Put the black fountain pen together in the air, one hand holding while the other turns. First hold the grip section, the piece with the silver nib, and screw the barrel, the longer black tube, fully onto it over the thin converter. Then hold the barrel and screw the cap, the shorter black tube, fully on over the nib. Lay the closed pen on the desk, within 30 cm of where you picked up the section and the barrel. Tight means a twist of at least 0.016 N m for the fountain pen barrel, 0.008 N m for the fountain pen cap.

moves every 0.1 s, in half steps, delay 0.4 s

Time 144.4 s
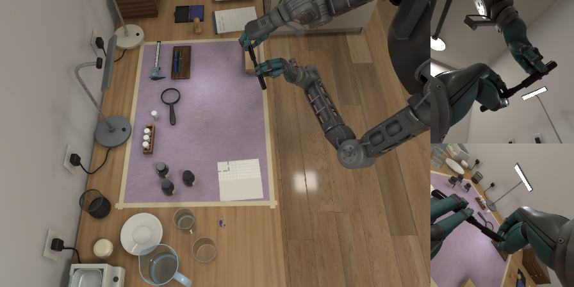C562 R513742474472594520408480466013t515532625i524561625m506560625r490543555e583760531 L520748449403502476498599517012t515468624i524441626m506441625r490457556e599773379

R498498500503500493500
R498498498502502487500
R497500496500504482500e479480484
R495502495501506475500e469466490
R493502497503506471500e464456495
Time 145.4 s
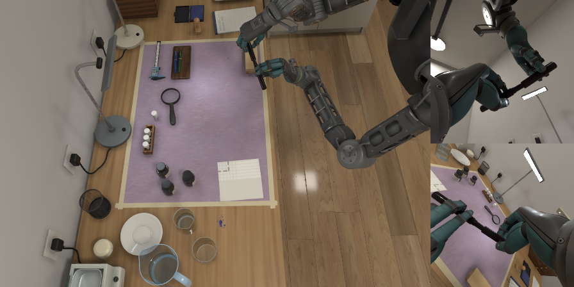C562 R512742474496597523405503470013t515532625i524561625m506560625r490543555e576751528 L520748449403502476498599517012t515468624i524441626m506441625r490457556e599773379

R502502487e492486502
R502502489e495488505
R504502489e495490505
R504502489e496492503
R502502491
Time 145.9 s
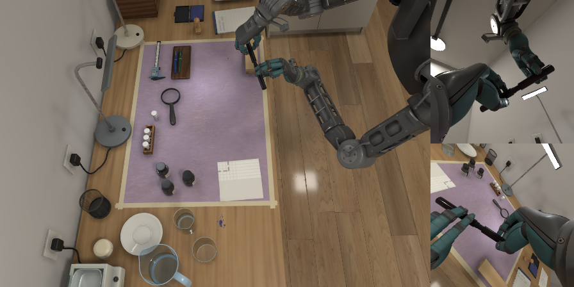C562 R513743471511597522405517473013t515532625i524561625m506560625r490543555e571744528 L520748449403502476498599517012t515468624i524441626m506441625r490457556e599773379

R500502492501500496500e493488497
R498502492504502487500t501515495i499493497m500494497e487474496
R497500493506504480500e480460494
R495500495508504476500e480456490
R495502495507504474500e478450490
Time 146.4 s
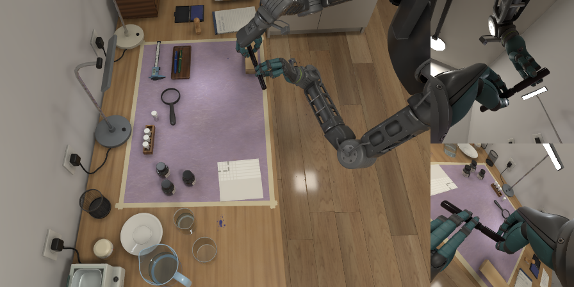C562 R513744469513597522406519473013t515532625i524561625m506560625r490543555e570742529 L520748449403502476498599517012t515468624i524441626m506441625r490457556e599773379

R495502493507504472500e478442492
R495502495507506474500e480440492
R497500494506504478500e486452489
R499500494503504485500e490466490
hold
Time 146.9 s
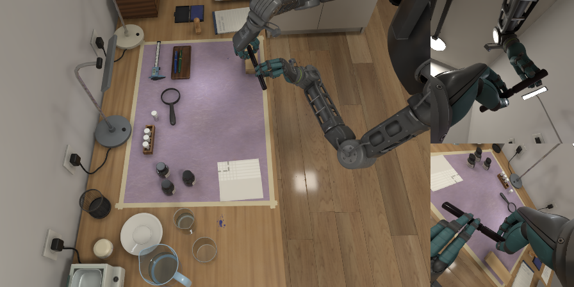C562 R513744468532591527410538478013t514533624i524561625m506560625r490543555e565730527 L520748449403502476498598517012t515468624i524441626m506441625r490457556e599773379

R500500500498498502500e502508502 L500500500
hold
hold
hold
hold
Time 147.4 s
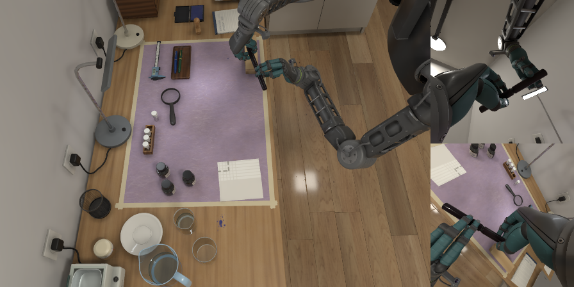C562 R513744468541586529414547481013t514533624i524561625m506561625r490543555e563724525 L520748449403502476498598517012t515468624i524441626m506441625r490457556e599773379

hold
R502500500t502509498i499495499m500496499
Rt500502500i500499500m500499500
Rt500498500i500501500m500502500
Rt500497500i500504500m500504500
Rt500493500i500507500m500507500r500500501
Rt501491500i500510500m500508500r500499505
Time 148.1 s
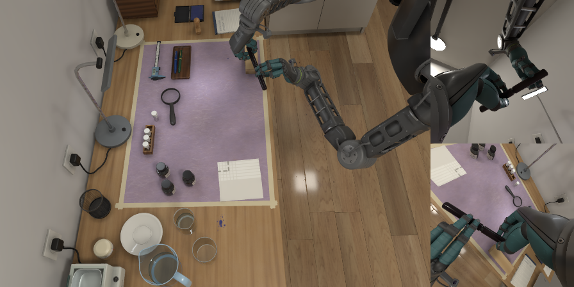C562 R513744468541587529414547481014t514532625i524561625m506561626r490543555e564725526 L520748449403502476498598517012t515468624i524441626m506441625r490457556e599773379

Rt501494500i500506500r500499506
Rr500499505
Rr500499505
Rr500499504
R499498504t500495500i500505500m500506500r500499504 Lt502485495i498509497m500504498
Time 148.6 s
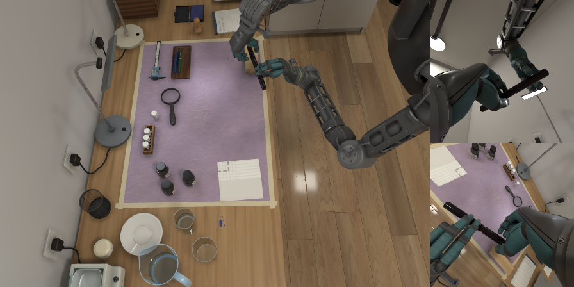C562 R513744468541587529414547481032t514523625i524571625m506570625r490542560e563725526 L520748449403502476498599517012t515468624i524441626m506441625r490457556e599773379

R494496513e499486516
R491494528496498503500e501480536
R486492545487492507500e509480568
R488490551474484511500e521496590
R492490542463476517500
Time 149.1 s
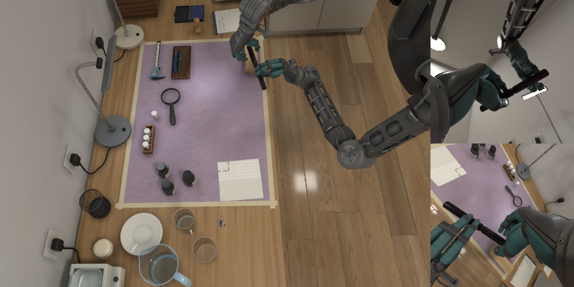C562 R512743469541587529414547481042t515519625i524575625m506576625r490540566e563724527 L520748449403502476498599517012t515468624i524441626m506440625r490457556e599773379

R497494529455470521500
R501498518451466522500
R503500514449468522500e553564561
R502500512449468522500e554568549
R502502510451468522500
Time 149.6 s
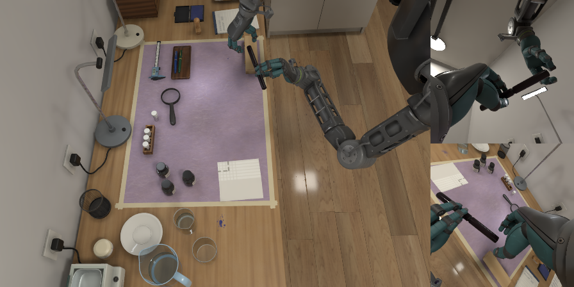C562 R510742478527595512414530458043t514518625i524576625m506576625r490540566e569725546 L520748449403502476498599517012t515467624i524441626m506440625r490457556e599773379

R502504508451468522500
R502504508451468522500
R502504508451468522500
R499506506451468522500
R499508506449468522500
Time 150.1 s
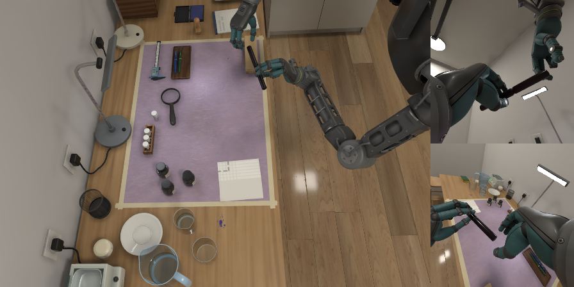C562 R510742479510596475429489431043t514518625i524576625m506576625r490540566e582741558 L520748449403502476498599517012t515467624i524441626m506440625r490457556e599773379

R499508506449468522500
R499508506452468524500
R499508504452466524500
R498508500452466524500 Lt504485495m500506498
R499510496451466522500
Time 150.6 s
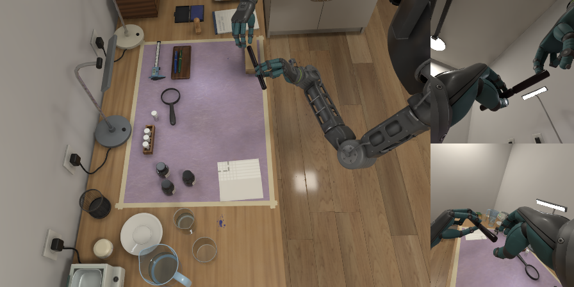C562 R510742479505578438455446429043t514518625i524576625m506576625r490540566e591755556 L520748449403502476498599517012t515467624i524441626m506440625r490457556e599773379

R500510492451468522500
R502510487452468524500t501503500m500499500
R501510485452468524500t501508499i500497500m500497499r500500499
R501508485455468521500t500503500i500499500m500499500r500499500e450464442
R498508492467476517500t500499500i500498500m500498500r500499500e454458464
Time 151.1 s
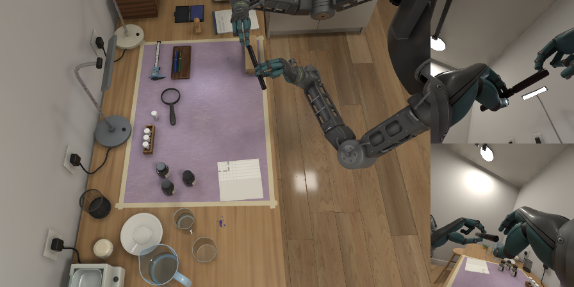C562 R510743478515544411490411455043t515518625i524576625m506576625r490540566e588762541 L520748449403502476498599517012t516467624i524441626m507440625r490457556e599773379

R498504498480484510500r500500501
R498502500491492504500m500499500
hold
hold
hold
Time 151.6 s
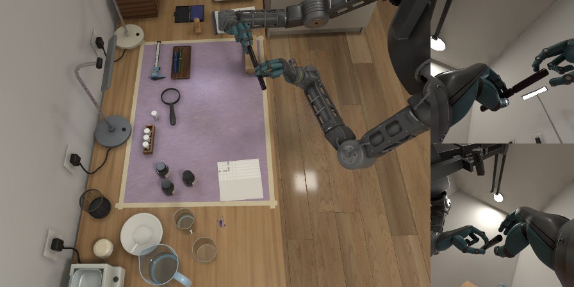C562 R510744476529519406510402483038t515521624i524574625m506574625r490540566e578755528 L520748449403502476498599517012t516467624i524441626m507440625r490457556e599773379

R500500502
hold
R502502498500502500500t500502500m500499500r500500499
R509502492498506500500t500505499i500498500m500498499r500500498
R514502489496506501500t500502500i500500501m500499500r500500499
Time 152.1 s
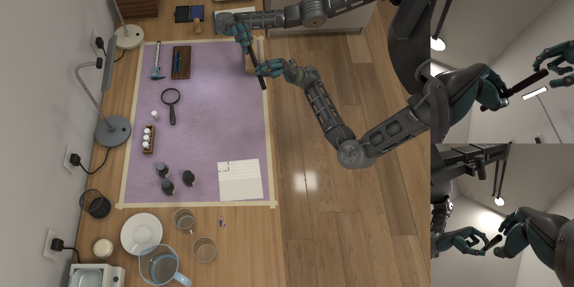C562 R510744476530518406510402484039t515520624i524574625m506574625r490540567e577754527 L520748449403502476498599517012t516467624i524441626m507440625r490457556e599773379

R511502494498504500500i500499500m500499500
R504500497r500500501
Rt500499500
Rt500505500i500495500m500495500
hold
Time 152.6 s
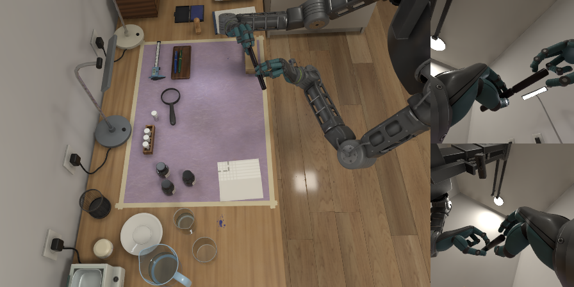C562 R513744474527517405510402485035t515522624i524573626m506572625r490540565e581758528 L520748449403502476498599517012t516467624i524441626m507440625r490457556e599773379

Rm500495500
Rt500501500i500499500m501500500
Rt500504499i500498499m500498499r500500499
Rt500501500i500499500m500500501r499500500
Rt500503499i500498500m500498500r500500499
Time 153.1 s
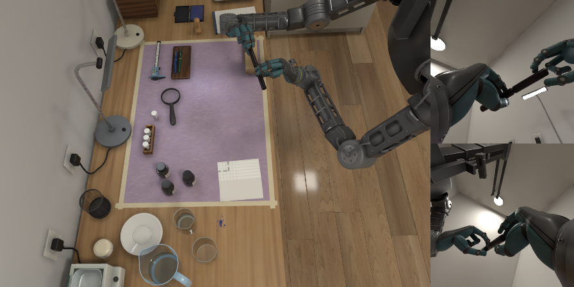C562 R512744474527517405510402485025t515527624i524568625m506567625r490540566e581758528 L520748449403502476498599517012t516467624i524441626m507440625r490457556e599773379

Rr500500497
Rt500499500i500501500m500499500r500500501
Rt500502500i500499500m500498500r500501500
Rt500502501i500496500m500495500r500500502 Lt502486495
hold
Rt500503500i500496500m500495500
Rt500504500i500496500m500495500
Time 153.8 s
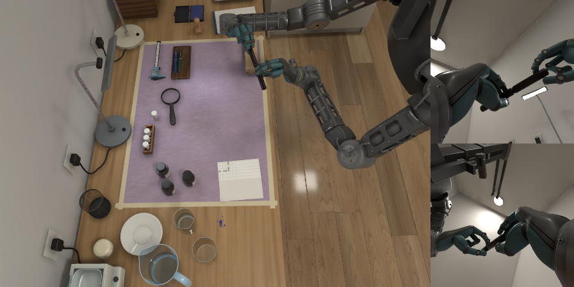C562 R512744474527517405510402485021t515529624i524566625m506565625r490540565e581758528 L520748449403502476498599517012t516467624i524441626m507440625r490457556e599773379

Rt500504500i500496500m500495500
Rt500499500i500497500m499500500
Rt500505498i500499499m500498498r500500499
Rm500499499r500500497
R500500500502502489500t500507498i499499499m500497499
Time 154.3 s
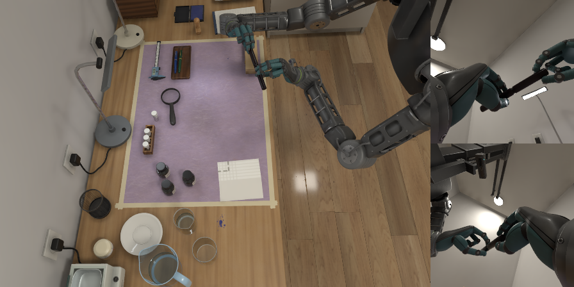C562 R512744474527517405510402485012t515532625i524560626m507559626r490540566e581758528 L520748449403502476498599517012t515468624i524441626m507440625r490457556e599773379

R500500500513510453500t500505499i499497500r500500497
R500502502523516418500r500501498e573558553
R502502502528518401500r500501498
R502500502527518399500
R500498500527520397500e568510597
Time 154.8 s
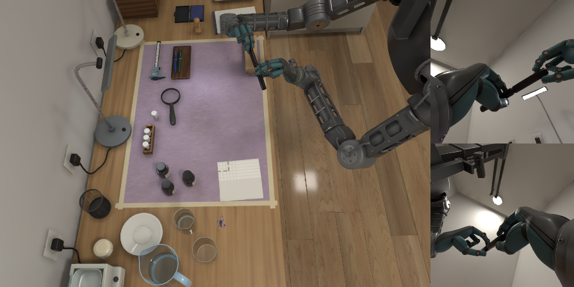C562 R512744474527517405498402481012t515533624i524561625m506558625r490540563e584761529 L519748449403502476498599517012t516468624i524441626m507440625r490457556e599773379

R500498500527520399500
R500500500526520401500
R500498500526518405500
R500498498525516410500
R500498500526516411500e478392584
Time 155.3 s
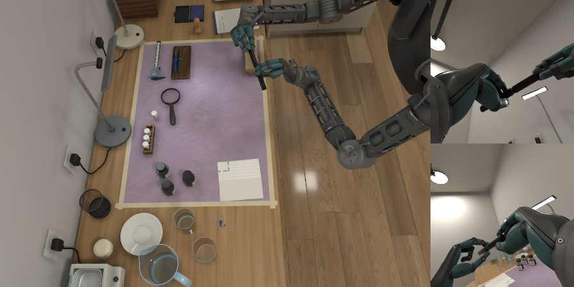C562 R512744474527518405423446468012t515532624i524560626m506558625r490541561e601767551 L520748449403502476498599517012t516468624i524441626m507440625r490457556e599773379

R500500500525518410500
R500500500525518408500
R500500498526518405500
R500500498528518401500
R500498498529518399500
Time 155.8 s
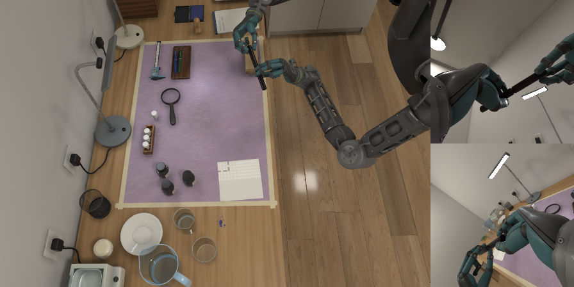C562 R513744474527518405406524477012t515532624i524560626m506558625r490541561e599745573 L520748449403502476498599517012t516468624i524441626m507441625r490457556e599773379

R500498498529518399500
R499500496529518399500e432454446
R499500496529518397500
R500498498523514418500t501503500i500499500m500499500
R500498498512508457500t500499500i500499500m500499500
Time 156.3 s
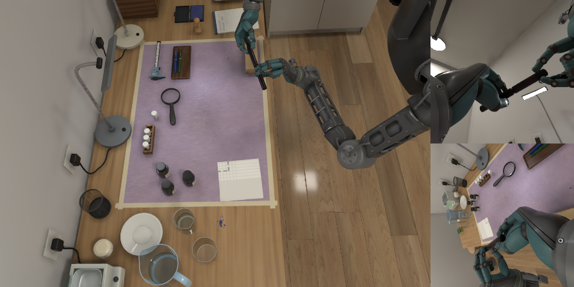C562 R513744474527517405464593507012t515532624i524560626m506558625r490541561e586729569 L520748449403502476498599517012t516468624i524441626m507441625r490457556e599773379

Rt500498500i500502500m500502500
Rt500496500i500504500m500504500
R502500498t500494500i500508500m500509500r500500501
Rt500497500i500506500r500499503
Ri500503500m500504500r500499504
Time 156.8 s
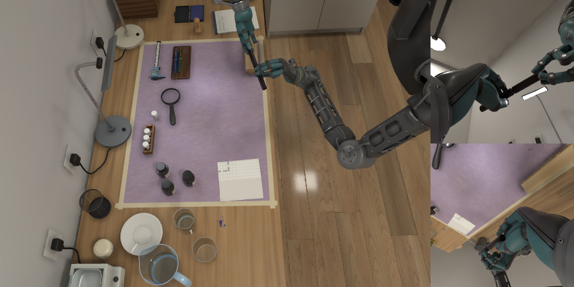C562 R512744474526518405510597521014t515531625i524560626m506559626r490541561e576723559 L520748449403502476498599517012t515468624i524441626m507441625r490457556e599773379

hold
R498500500494496520500t500495500i500505500m500505500r500500502
R498500502483490558500
R501500504474484589500r500500501
R503500504473482601500e567536562
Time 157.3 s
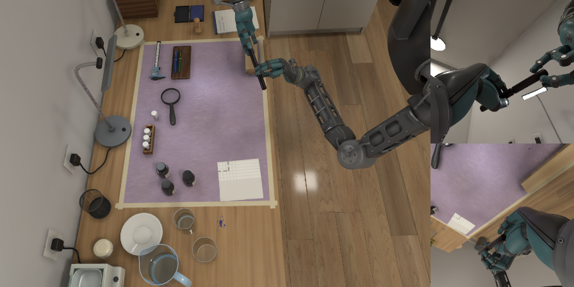C562 R513744474526517405510597520025t515527625i524567626m506567626r490540565e576724559 L520748449403502476498599517012t515468624i524441626m507440625r490457556e599773379

R500500500471482601500
R500498500471482601500
R500500502470482599500
R500500502472484597500e551560510
R500502500473484593500
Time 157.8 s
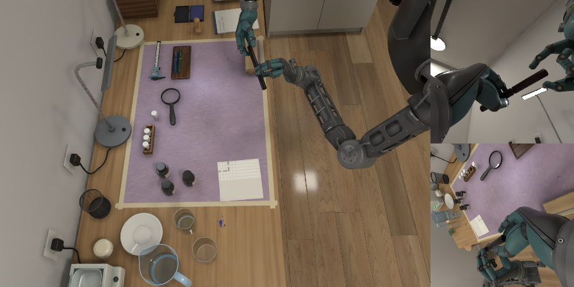C562 R512744474527517405443582499035t515522625i524572626m506572626r490540566e588731571 L520748449403502476498599517012t515468624i524441626m507440625r490457556e599773379

R498500500475486590500e537596460
R498502500474486589500
R500502500474484589500
R500502500473482591500
R498502500472482595500
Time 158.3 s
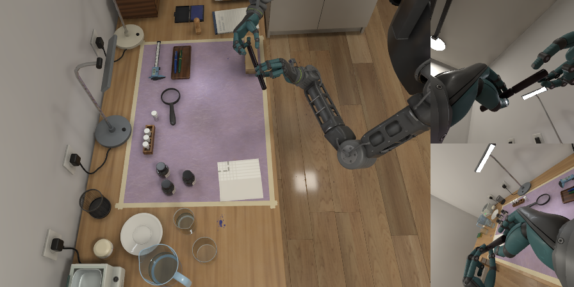C562 R512744474527518405404511475035t515522625i524572626m506572626r490540566e600748571 L520748449403502476498599517012t515468624i524441626m507440625r490457556e599773379

R500502498472482599500
R500500498473482603500
R500500498471482603500e428480414
R498500498471482603500
R500498498473482601500
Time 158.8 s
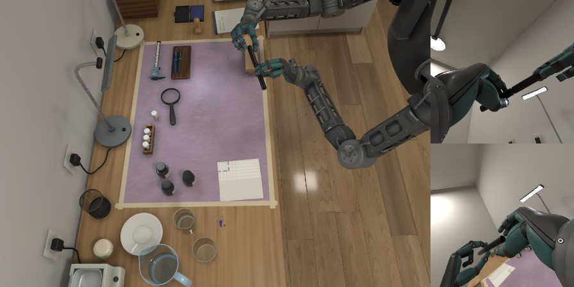C562 R513744474527517405438428469035t515522625i524572626m506572626r490540566e600769545 L520748449403502476498599517012t515468624i524441626m507440625r490457556e599773379

R500498498481486571500
R500498500494492534500
R502500502502498508500
R502500502
hold
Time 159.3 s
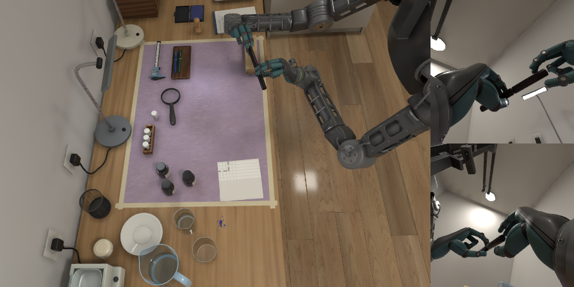C562 R512744474526516405507401486035t515522625i524572626m506572626r490540566e582760527 L520748449403502476498599517012t515468624i524441626m507440625r490457556e599773379

hold
hold
R500502498498500500500t500505500i500494500m500496500
R499504496t500507500i500493500m500494500
R499502496498500498500i500493500
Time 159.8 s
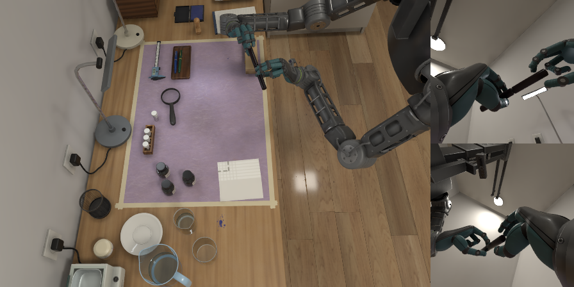C562 R512744474526517405510402485035t515522625i524572626m506572626r490540566e581759527 L520748449403502476498599517012t515468624i524441626m507440625r490457556e599773379

Rt500506500i500492500m500494500
Rt500505500i500493500m500494500
Rt500504500i500492499m500494500
Rt500505500i500492499m500494500
Rt500500499i500498499m500494499
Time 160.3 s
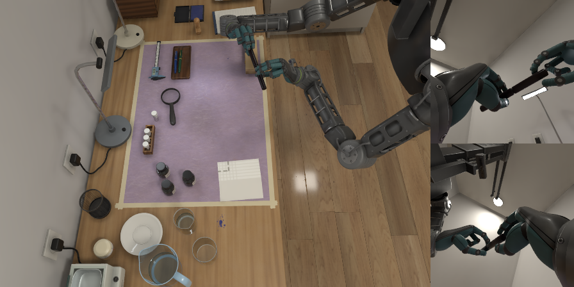C562 R512745473527516405510401487021t515529625i524564626m506566626r490540566e581759527 L520748449403502476498599517012t515468624i524441626m507440625r490457556e599773379

Rm500494499
Rt501503499i499497499m500499499
Rt501509498i499495499m500500499r500500499
R500500500501500494500r500500497
R500500500511506461500m500498500
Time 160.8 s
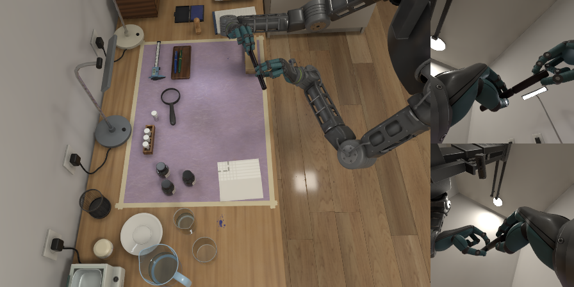C562 R512745473527516405510401487013t514530624i524558626m506556625r490540566e581759527 L520748449403502476498599517012t515468624i524441626m507440625r490457556e599773379

R500502502522512424500t501506499r500500497e567556550
R503502504528516403500m500497499r500501498
R502500502527518397500 Li498508497m499506497
R498498500527518397500e571516590
R498498500527518399500
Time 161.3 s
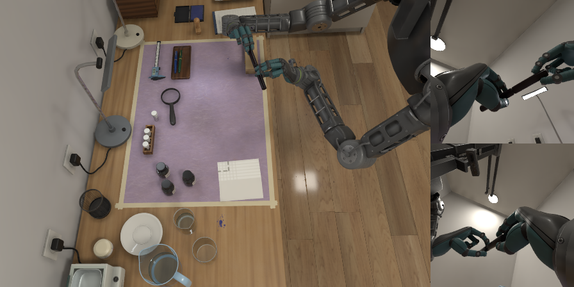C562 R512745473527516405485403479011t514532624i524558626m506558626r490540563e587764531 L519748448403502476498599517012t515468624i524441626m507440625r490457556e599773379

R500498502528518401500
R500498500526518405500
R500500500525516408500e494408607
R500498500525516410500
R498498500525516410500
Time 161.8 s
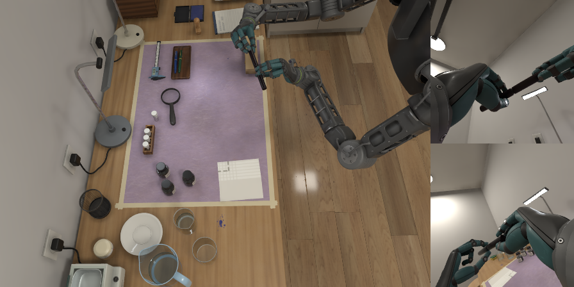C562 R513745473527516405412465469011t514532625i524558626m507557625r490541562e602766554 L520748449403502476498599517012t515468624i523441626m506441625r490457556e599773379

R500498500525516410500
R500500498525516408500
R500500498528516403500
R498500498529516399500
R498498498529516397500
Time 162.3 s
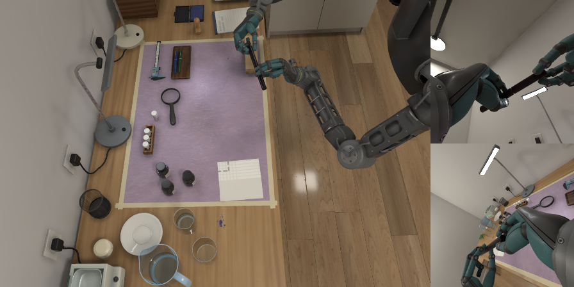C562 R513745473527515405409537480011t514532625i524558626m507557625r490541562e597742573 L520748449403502476498599517012t515468624i523441626m506441625r490457556e599773379

R500500498529518397500
R500500498529516397500e433454440
R500500498526514413500t501504499i499497499m500499499r500500499
R500498500515508450500t500501500i500499500m500499500r500500499
R502500500505502483500t500498500i500502500m500502500r500500501
